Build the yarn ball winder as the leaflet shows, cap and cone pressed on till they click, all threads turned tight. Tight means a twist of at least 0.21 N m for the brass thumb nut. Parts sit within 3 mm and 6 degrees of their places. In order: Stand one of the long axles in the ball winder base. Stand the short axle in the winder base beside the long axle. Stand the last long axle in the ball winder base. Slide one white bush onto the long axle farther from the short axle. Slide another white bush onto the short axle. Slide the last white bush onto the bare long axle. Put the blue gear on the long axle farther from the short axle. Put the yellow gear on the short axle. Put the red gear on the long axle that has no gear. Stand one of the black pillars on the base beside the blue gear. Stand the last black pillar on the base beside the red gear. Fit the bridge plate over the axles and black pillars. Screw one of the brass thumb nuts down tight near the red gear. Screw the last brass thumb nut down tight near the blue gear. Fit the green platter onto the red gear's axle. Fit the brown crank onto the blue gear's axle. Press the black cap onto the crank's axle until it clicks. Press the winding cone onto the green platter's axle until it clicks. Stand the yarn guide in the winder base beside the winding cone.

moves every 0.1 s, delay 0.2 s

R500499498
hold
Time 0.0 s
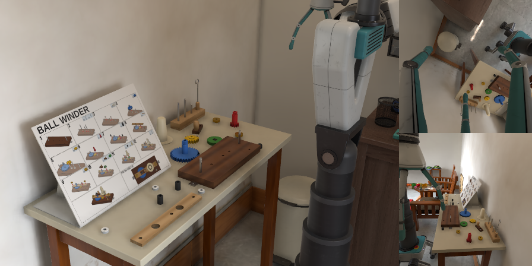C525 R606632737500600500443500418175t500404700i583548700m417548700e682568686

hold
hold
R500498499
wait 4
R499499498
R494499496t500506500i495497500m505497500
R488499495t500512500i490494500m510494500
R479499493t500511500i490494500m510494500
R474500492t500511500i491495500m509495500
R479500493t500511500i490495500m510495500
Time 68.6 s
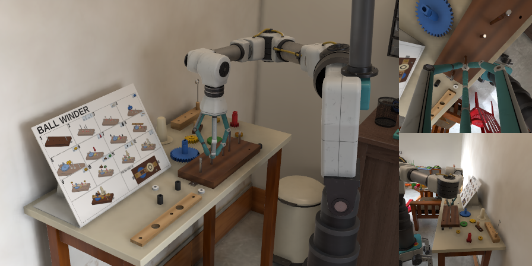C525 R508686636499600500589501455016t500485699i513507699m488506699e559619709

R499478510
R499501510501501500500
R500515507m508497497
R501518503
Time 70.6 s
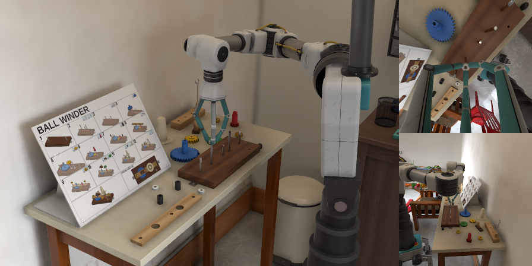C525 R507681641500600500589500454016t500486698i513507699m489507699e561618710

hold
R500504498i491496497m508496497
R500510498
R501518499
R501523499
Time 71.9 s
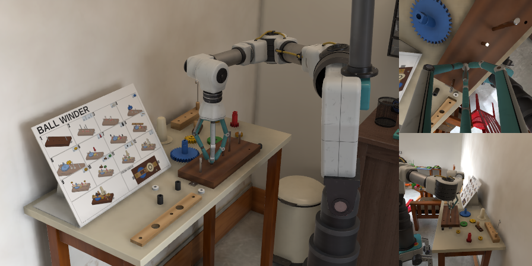C525 R507698641500600500589500453016t500486698i513508699m488507699e562625710

Rt500499500i501500500m499501500
Rt500498500i501501500m499501500
Rt500498500i502501500m498501500
Rt500496500i503502500m497502500
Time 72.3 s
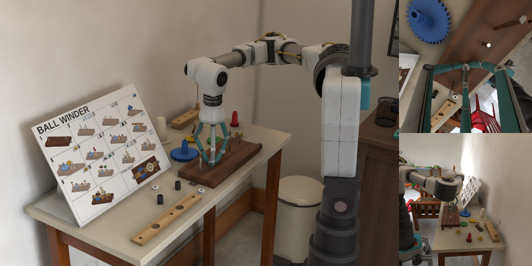C525 R507700641500600500589500454019t500484699i514508700m487508699e563625710

Ri503502500m495503500
Rt500497501i503501500m496502500
hold
hold
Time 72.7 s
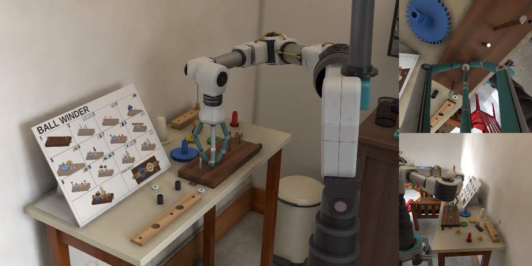C525 R507700641500600500589500454028t500480699i518510700m483510700e563625710

Rt500499500
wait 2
R501490497
R501480495500498500500t500501500i499500500
R503469487500489500500
R506467478500477500500
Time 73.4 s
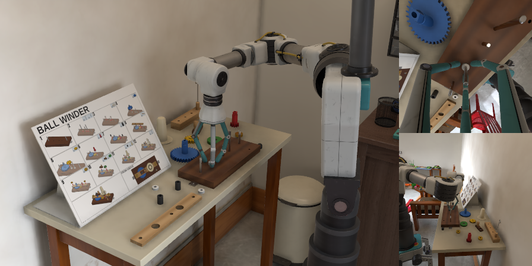C525 R508698641500600500589500454031t500478700i519511700m481511700e562624710

R510475466500462500500
R512487458500451500500
R511499454500445500500e467502482
R506506454500443500500e465504480
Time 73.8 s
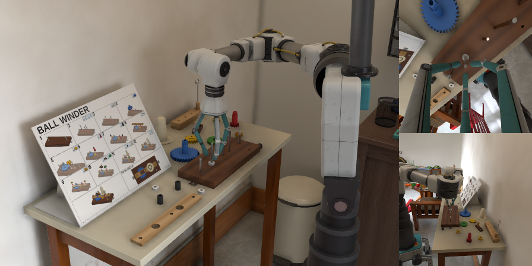C525 R509689633500600500598500480030t500479700i518511700m481511700e555622707

R498510457500443500500e464505477
R490512459500443500500e464507474
R479514464500445500500e466507474
R472517469500449500500
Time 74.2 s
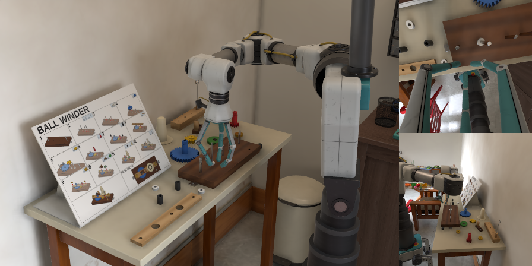C525 R511691619500600500590500543030t500479700i518511700m481511700e542624699

R474520476500460500500
R480522483500472500500
R488519490
R494514495500493501500
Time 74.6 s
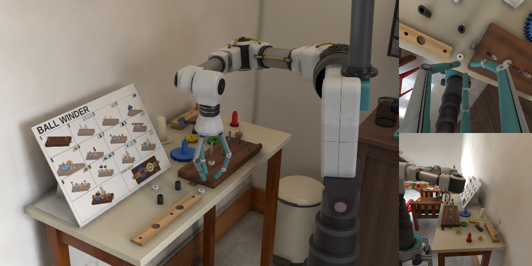C525 R502697609501600500555499584030t500479700i518511700m481511700e533626691

R499508498
hold
R501501499
hold
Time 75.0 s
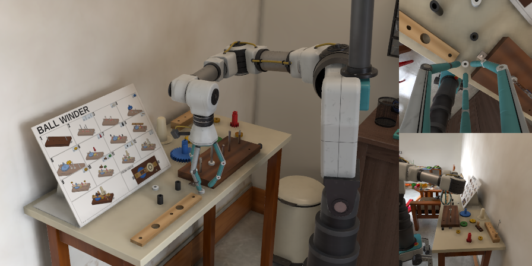C525 R500702608500600500546500589030t500479700i518511700m481511700e532628690

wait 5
R500503498
R500507498
R500510498
R500509499
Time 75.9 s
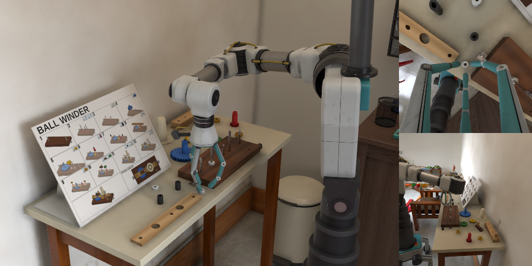C525 R500703607500600500546500589030t500479700i518511700m481511700e532629690

hold
R500502499
hold
Rt500503500i497498500m503498500
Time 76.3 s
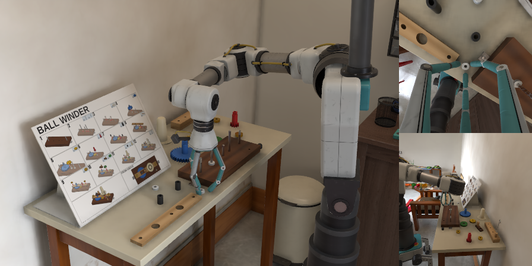C525 R500706607500600500546500589030t500479700i518511700m481511700e532630689

Rt500505500i496497500m504497500
R501499499t500505500i496497500m504497500
Rt500505500i495497500m505497500
Rt500505500i495497500m505498500
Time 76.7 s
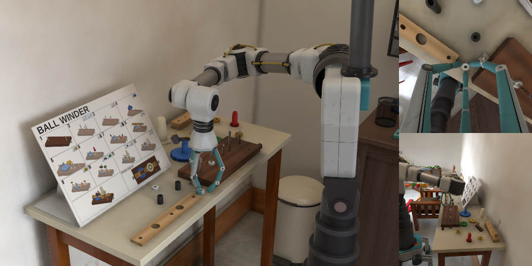C525 R500706607500600500546500589022t500483700i515508700m484509700e532630689

Rt500500499i500500499m505498500
Rt500503499i495497498m503498499
Rt500508497i490494496m508495496
Rt500507498i491495497m505497497
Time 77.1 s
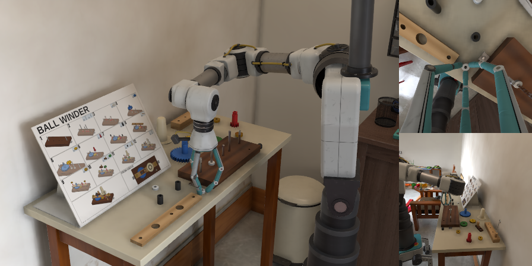C525 R500706607500600500546500589018t500484700i514508700m488507700e532630689

Ri492495498
Rt500505499
hold
hold
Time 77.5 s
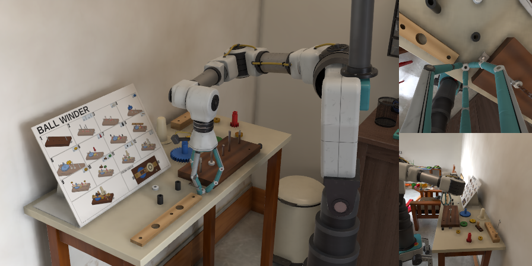C525 R500706607500600500546500589016t500486699i513508700m488507699e532630689

R501490499
R502481500
R507471504
R514468510500499500500
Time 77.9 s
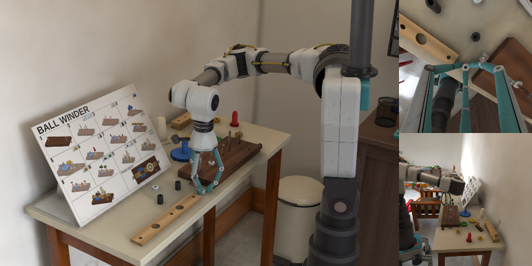C525 R500705607500600500546500589016t500486700i513508700m488507699e532629690

R526471519500497500500
R537476529500496500500
R547480538500495499500
R550482545500494499500i493494497
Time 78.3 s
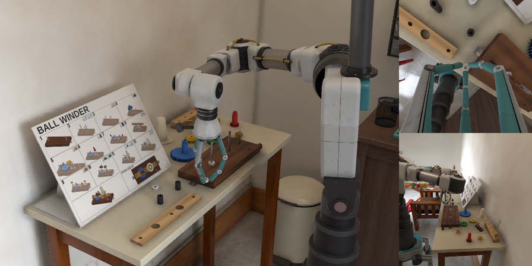C525 R505695612499600500545500589016t500486699i513508700m488506699e538624696

R541481554500493499500e573483541
R526481561500492499500e578483537
R510482563500493499500i492493496m506498498e574483530
R499485560500494499500t500506498
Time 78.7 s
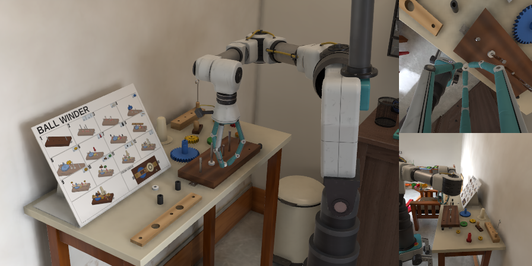C525 R519689627500600500538500592016t500486700i513508700m488506699e560620709

R494488554501495500500
R493492546501496500500i491494497m506498499
R495500535
R496508525m507497498
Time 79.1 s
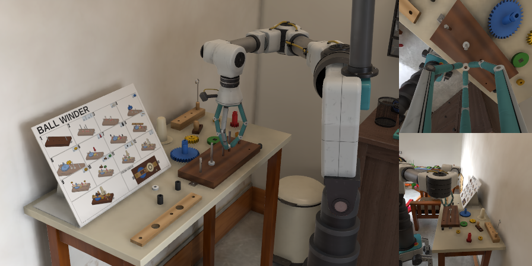C525 R520685647500600499532501595015t500486699i514507700m488506699e578616715

R498512514501499500500
R499511506
R500507501
Rt500506498i490493496
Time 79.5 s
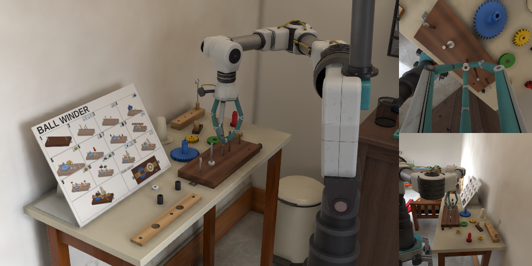C525 R518687656500600500530500595015t500486699i514508700m489506699e583617716

Rm507497498
Ri489493496m508497498
hold
hold
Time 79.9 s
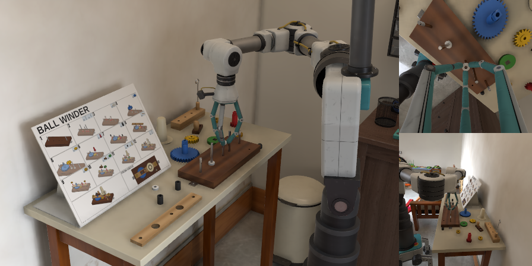C525 R518689656500600500530500595015t500486699i514508700m489506699e583617716

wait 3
R500499498
R500500497
R500502497
R501503498
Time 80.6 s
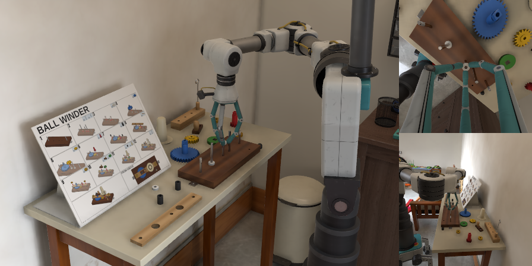C525 R518689656500600500530500595015t500487699i514508700m489506699e583617716

R501504499
R501503499
hold
Rm508498497
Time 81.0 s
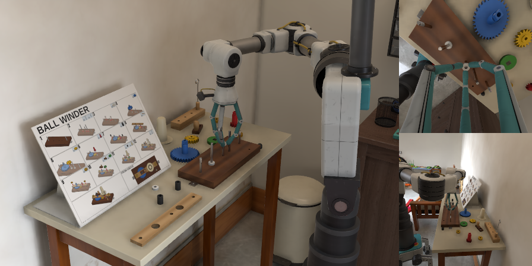C525 R518690656500600500530500595015t500487699i514508700m489506699e583617716

hold
hold
R501503498
R501508498
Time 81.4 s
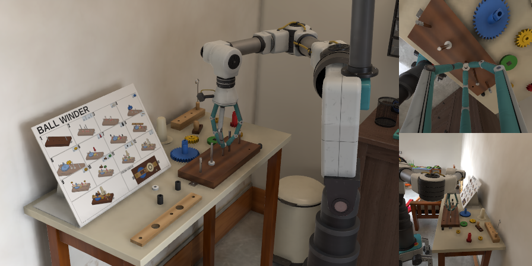C525 R518691656500600500530500595015t500487699i514508700m489506699e583618716

R501513498
R500516499
R500517499m507499498
R501516499
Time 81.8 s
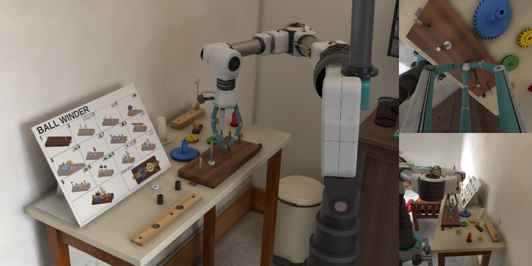C525 R518694656500600500530500595015t500487699i514508700m489506699e583619716

R501513499
R501508499t500504499i491494497m506499498
R501504499t500501500i497498499m502500500
Rt500499500i501500500m499500500
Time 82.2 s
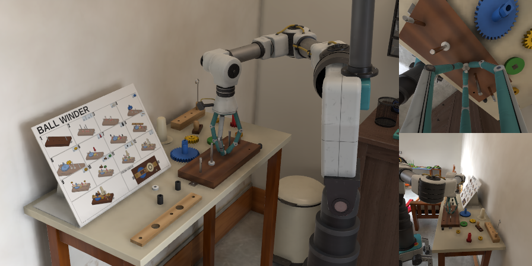C525 R518699656500600500530500595015t500487699i514508700m489506699e583620716

R500500498t500499500i501501500m499501500
Rt500498500i502501500m498501500
Rt500498500i502501500m498502500
Rt500495500i506503500m495503500
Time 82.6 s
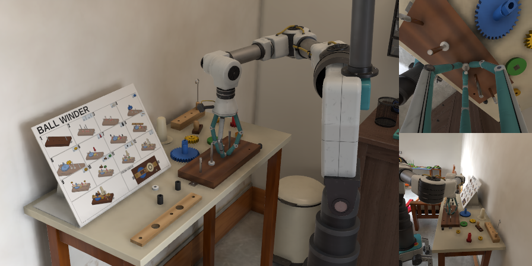C525 R518700656500600500530500595018t500485699i515509700m488507699e583620716

Rt500495500i507503500m495503500
Ri506503500
Rt500498500m497502500
hold
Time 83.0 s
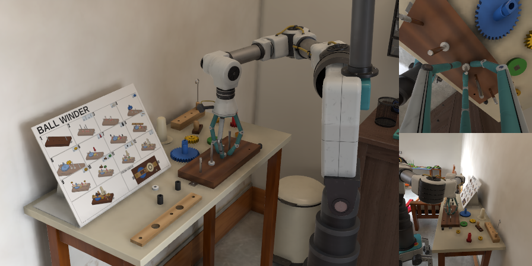C525 R518700656500600500530500595029t500479699i520511699m483510699e583621716

hold
Rt500499500m498501500
Ri500500501
Ri500500501m501500500
Rt500505499i494497499m507496499
Rt500508498i491495497m509495497
Rt500499501i499499500m499501501
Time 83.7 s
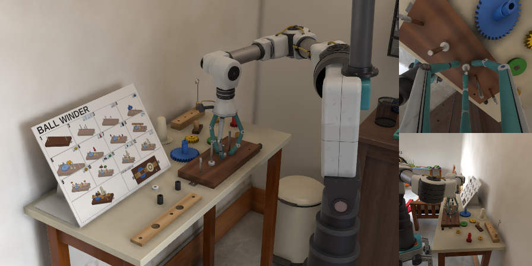C525 R518700656500600500530500595033t500478699i521512700m481511699e583620716

R501499499t500495501i503502501
Rm495503502
hold
R500497499m497501500
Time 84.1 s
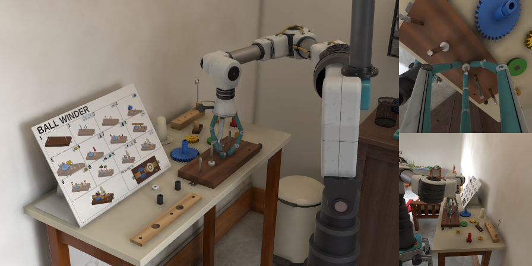C525 R518700656500600500530500595028t500479699i518510699m483510699e583621716

R500488499
R497477498t500499500i501501500m497501500
R492466496500501500500m499501500e496489501
R484462493500503500500e486488499
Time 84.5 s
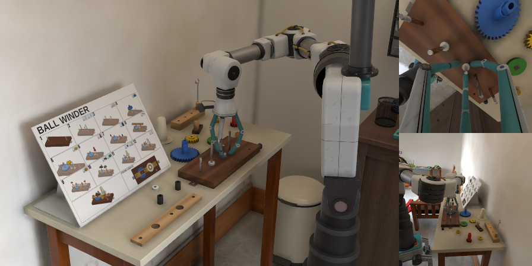C525 R518698656500600500530500595031t500478699i519511699m480511699e583620716

R468463489500506500500
R453472485500509500500
R438485480500513500500
R430497474500516500500
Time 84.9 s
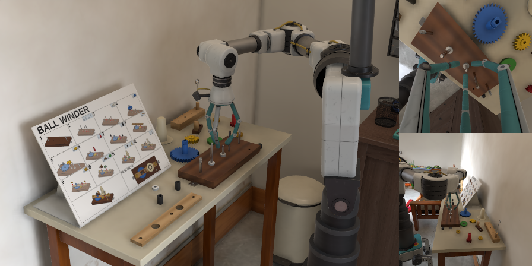C525 R511687654500600500534500594033t500477699i519512699m480512699e573617714

R429506465500518500500
R432510457501519501500
R439512447501519501500e434506459
R447511441501519501500
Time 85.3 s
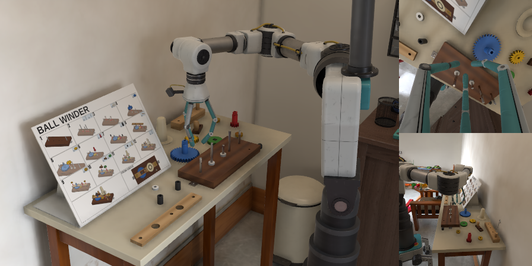C525 R489686645501600499550500587033t500477699i519512699m480512699e550619704

R456512438500517501500
R465514441500514501500
R473518448500511501500
R479521458500508501500
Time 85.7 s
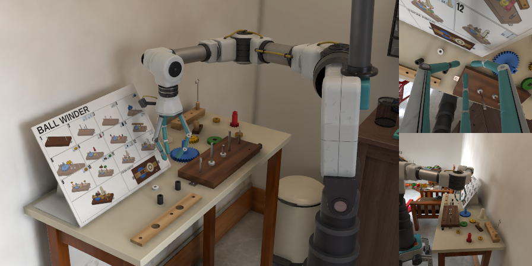C525 R471690627501600500567499574033t500477699i519512699m480512699e530621689

R486524470
R491524480
R496519489500501501500
R499513495
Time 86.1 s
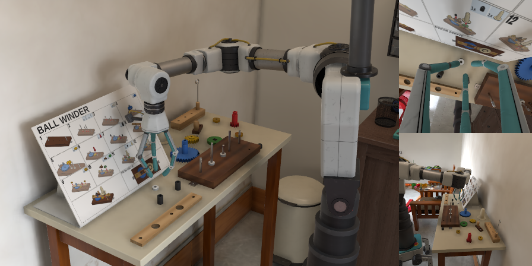C525 R464698613501600500573499568033t500477699i519512699m480512699e522625679

R500507498
hold
hold
hold
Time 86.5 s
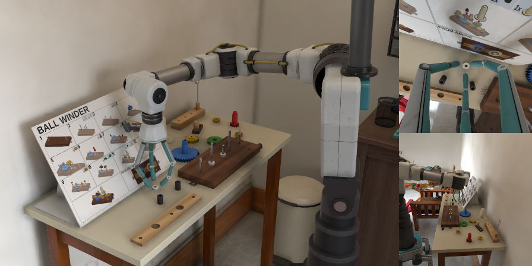C525 R463702611500600500574500568033t500477699i519512699m480512699e522627678

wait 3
R501501499
R501504499
R501507499
R501508499t500502500i498499500m502499500
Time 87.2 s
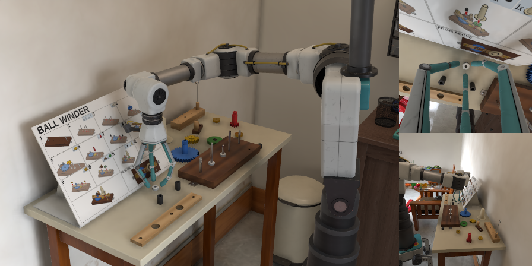C525 R463703612500600500574500568033t500477699i519512699m480512699e522627678

R501507498t500504500i497497500m504498500
R501505498t500504500i497497500m504498500
Rt500504500i496498500m504498500
R501501499t500504500i496498500m504497500
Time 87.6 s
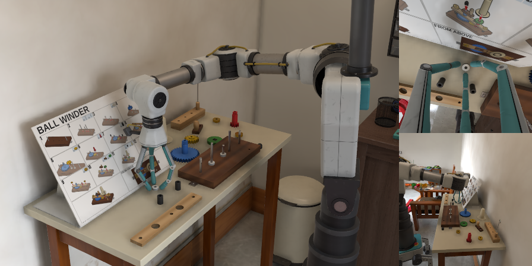C525 R463706611500600500574500568026t500481699i517509699m483510699e522628678

Rt500504500i496498500m504497500
Rt500504500i496498500m504498500
Rt500504500i500501500m500501500
Rt500503499i496497498m505497498
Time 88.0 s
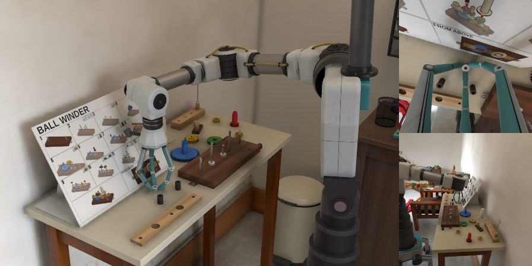C525 R463706611500600500574500568017t500485700i513508700m487508700e522629678

Rt500505497i491494496m510494496
Rt500505498
R501493499m508496497
R502484500
R506473504500501500500i491496497
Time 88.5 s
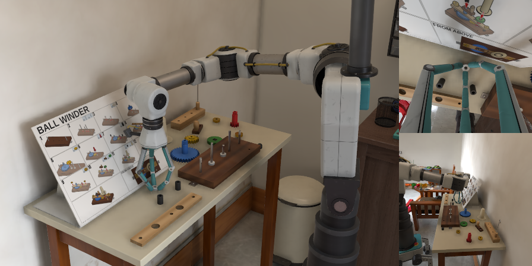C525 R463706612500600500574500568016t500486699i513507699m488507699e522629678

R512464509500502500500
R522460518500505500500
R533460527500508500500
R543464536500512500500
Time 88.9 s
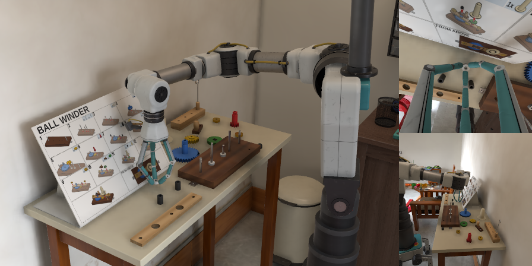C525 R465698613500600500575500567016t500486699i513507699m488507699e524624682

R553468544500515500500
R559472550500518499500
R562474552500519499500
R562475553500520499500e570486544
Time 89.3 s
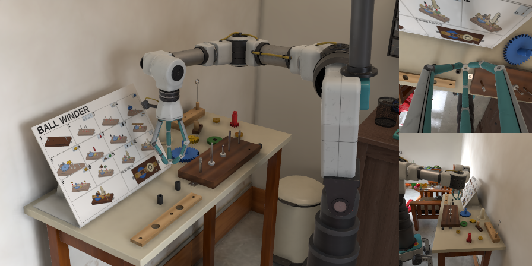C525 R479686626499600500583501556016t500486699i513507699m488507699e539620697

R562475552500520499500
R561476551500519499500
R558478548501517499500
R553484543501514499500
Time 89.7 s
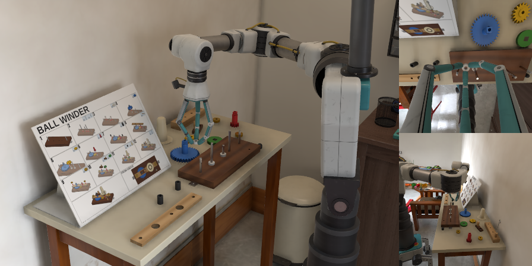C525 R500678644499600499593501536016t500486699i513507699m488507699e563615711

R547491538501510499500
R538501531500507499500m508497497
R529510523500504499500
R518515514
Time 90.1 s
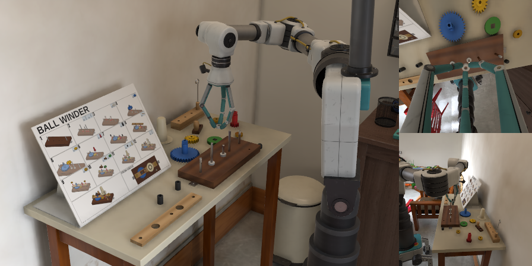C525 R517674659499600500598501521016t500486699i513507699m488507699e586613716

R510515507
R504511502
hold
R501501499
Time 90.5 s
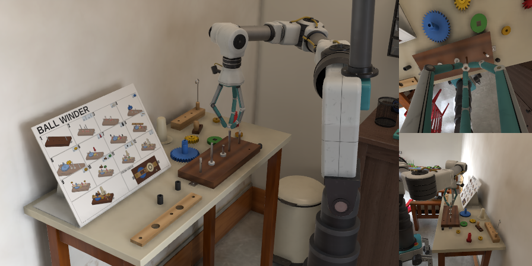C525 R523678664500600500598500518016t500486699i513507699m488507699e594614717

hold
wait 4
R500500499
hold
R500502499
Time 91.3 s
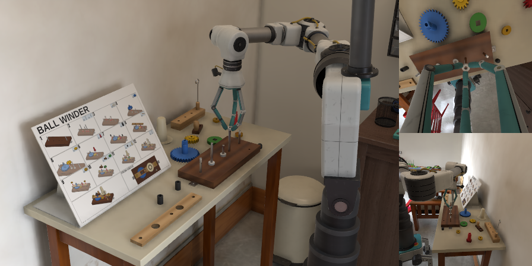C525 R523679664500600500598500518016t500486699i513507699m488507699e594614717

R500502498
R500503498
R500503498
hold
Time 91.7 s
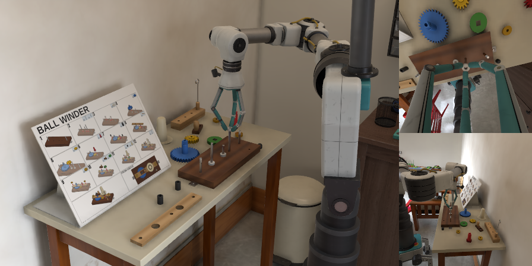C525 R523680664500600500598500518016t500486699i513507699m488507699e594614717

hold
hold
R501499499i490495497m508498498
hold
hold
